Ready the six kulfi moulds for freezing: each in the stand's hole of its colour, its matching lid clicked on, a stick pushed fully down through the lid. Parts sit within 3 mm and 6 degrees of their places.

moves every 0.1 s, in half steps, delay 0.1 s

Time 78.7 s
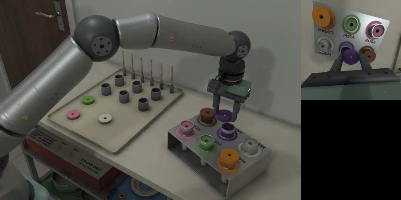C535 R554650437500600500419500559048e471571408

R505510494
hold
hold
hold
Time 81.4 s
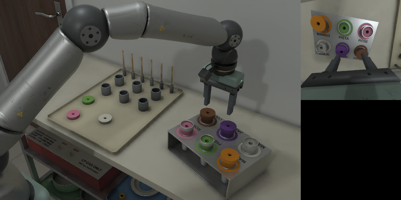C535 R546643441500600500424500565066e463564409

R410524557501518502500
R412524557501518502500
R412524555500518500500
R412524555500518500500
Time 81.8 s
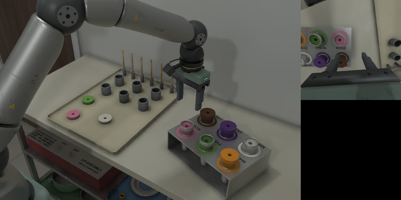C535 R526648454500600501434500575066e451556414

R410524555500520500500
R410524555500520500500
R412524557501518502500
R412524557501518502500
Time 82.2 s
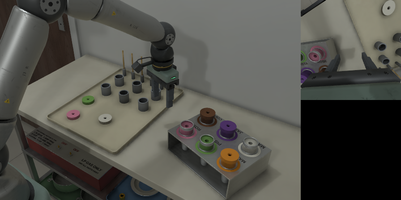C535 R505653466501600500446500584066e441552418

R412524555500518500500
R410522555500518500500
R412524557501518502500
R412524557501518502500
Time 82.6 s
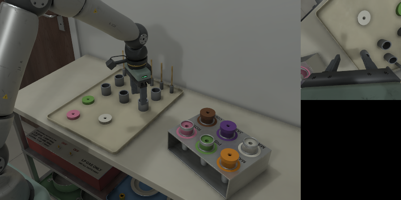C535 R485658479501600500459500591066e433550424

R410524555500518500500
R410524555500518500500
R412524555500518500500
R412524557500518500500
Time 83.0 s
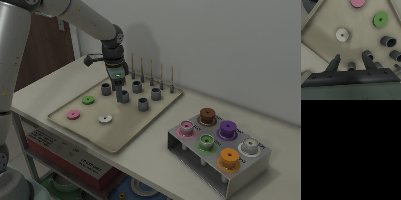C535 R465664491500600500472500596066e425552430

R410524557500518500500
R414524554501518502500
R424528547501516502500
R438532539500512500500
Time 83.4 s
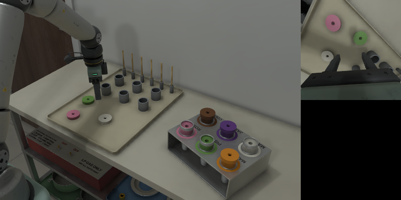C535 R446669504500600500486500599066e416555438

R460528526502508499500
R479522514
R493512504500502500500
hold
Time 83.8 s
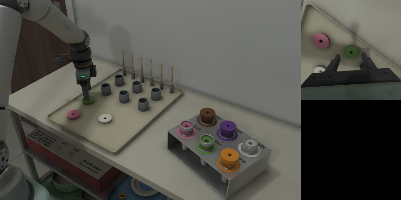C535 R436675510500600500492500600066e412559444

R500500500
hold
R500502500
R499512498
R499524498
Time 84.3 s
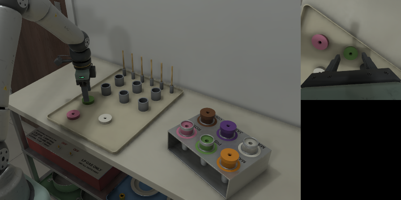C535 R435676510501600500493500600066e412559444

R500530500
R500526500
R500514500
R500504500
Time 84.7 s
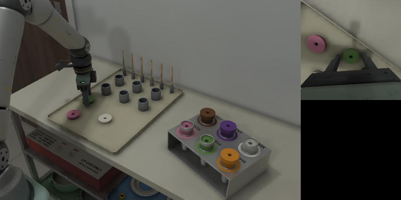C535 R435682510500600500493500600066e412562447

hold
hold
R500500500500500500460
R500500500500500500460
R500500500500500500460
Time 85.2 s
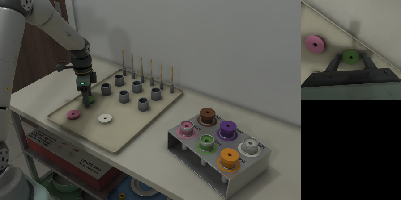C535 R435682510500600500493500600051e412562447

R500500500500500500490
R500492500500500500490
R500476500500500500490
R502452499
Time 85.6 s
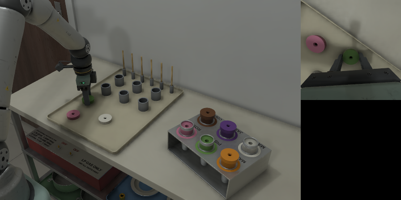C535 R435681510500600500493500600048e412562447

R505426496500498500500
R522422481500494500500
R548440459500488500500
R567462443498484501500
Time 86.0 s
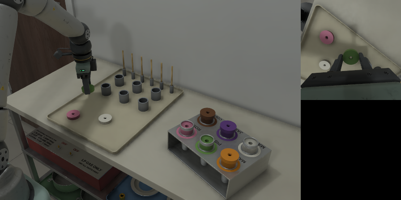C535 R439666507501600501489499599048e412555439

R575478435498482501500
R576486432500482500500
R577486434500482500500
R577486434500482500500
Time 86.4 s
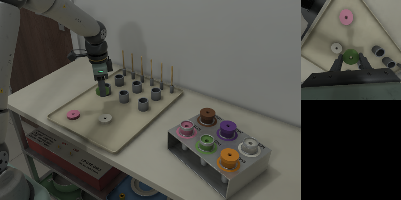C535 R456661492500600500476500597048e418550429

R577488434500482500500
R576488432500480500500
R577486434500480500500
R577486434498482501500
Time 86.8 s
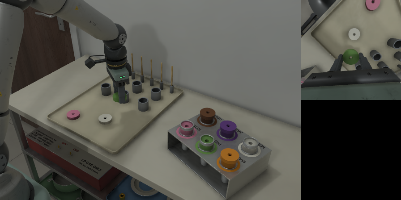C535 R473658477500600501461499592048e425547421

R577486434498482499500
R579486434499482498500
R578486432500482500500
R576486432500480500500
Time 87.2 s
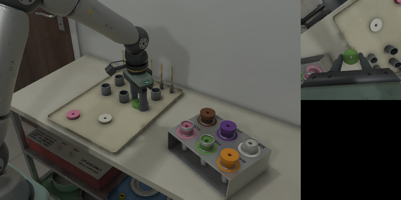C535 R491655462500600500449500586048e431546415

R577488434500480500500
R577488434500482500500
R577488434500482500500
R576488432499482498500
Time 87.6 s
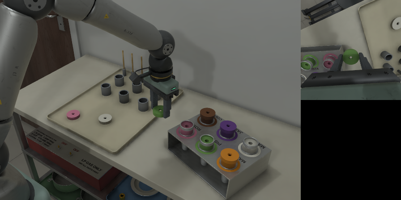C535 R508652447499600501437499577048e439547410

R576490432499482498500
R577490434500480500500
R577490434500480500500
R571496438500484500500
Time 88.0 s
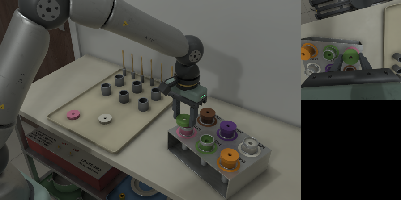C535 R525649432499600501426499567048e448550405

R564504446499486498500
R547512459499488498500
R526516476
R512512490500498500500
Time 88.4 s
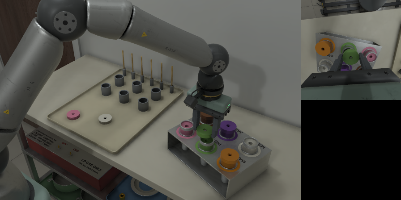C535 R537651422500600501419499559048e457555402

R504506499
hold
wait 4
R500498500
hold
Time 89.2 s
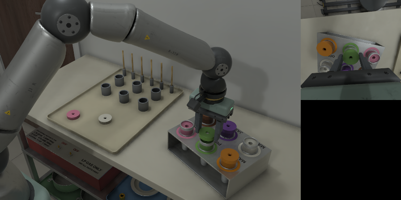C535 R538652421500600501419499559048e458556401

hold
hold
R500510500
R500518500
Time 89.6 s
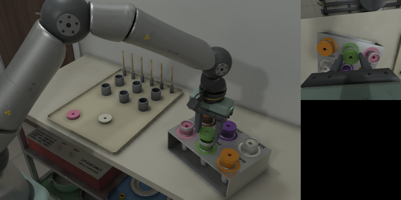C535 R538652421500600501419499559048e458556401

R500522500
R498524501
R500528500
R500528500
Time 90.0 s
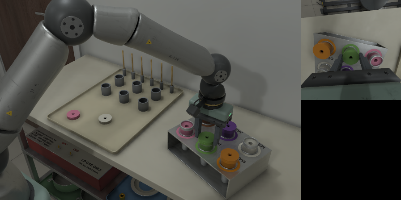C535 R538657421500600501419499559048e460557402

R500522500
hold
R500512500
R500504500
hold
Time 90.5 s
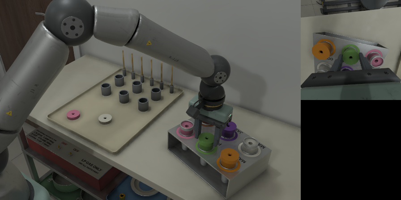C535 R538657421500600501419500559048e460558402

R500502500
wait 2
R500502500498500501518
R500498500
R500482500
